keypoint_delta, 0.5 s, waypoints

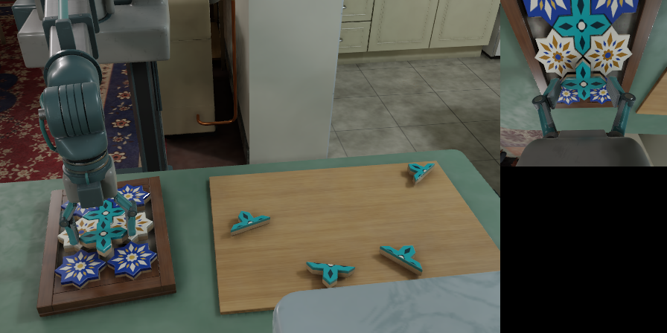R -240 576 614, 0 100 0, 97 0 23, 77. Camera 637, 0 59 81, 100 0 0

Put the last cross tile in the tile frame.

R501514499508500503490500499
